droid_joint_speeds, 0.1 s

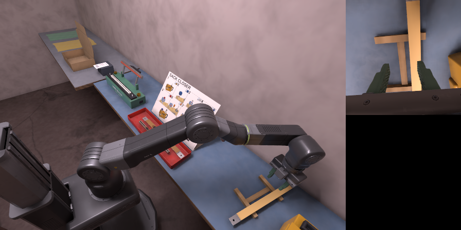R joints 28 67 25 0 87 -23, 682 -404 113, 1 0 -100, -9 -100 0, 48. Torso joints 412. Base. Camera 109 -452 787, 40 62 -68, 86 -51 4

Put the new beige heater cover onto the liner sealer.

[0.15, -0.04, 0.49, 0.00, -0.45, -0.15, 0.56, 0.000, 0.000, 0.000, 0.00]
